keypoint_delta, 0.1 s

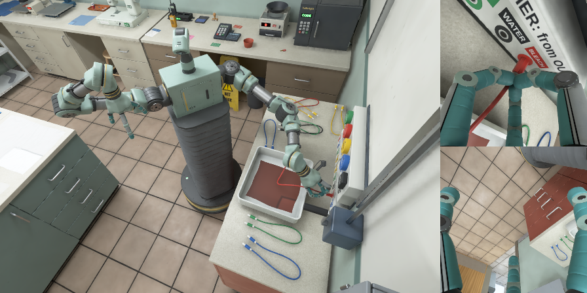R -444 691 683, 0 100 0, 98 0 -18, 142, tips 0 -82 147, 71 41 147, -71 41 147. L 401 1024 483, 64 68 -37, 56 -74 -38, 0, tips 0 8 131, 8 -2 136, -8 -2 135. Base. Camera 1132, -6 79 61, 100 8 0

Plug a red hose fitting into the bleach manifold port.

R500500500 L497501501499503503504496499t500495497i485506489m515506490
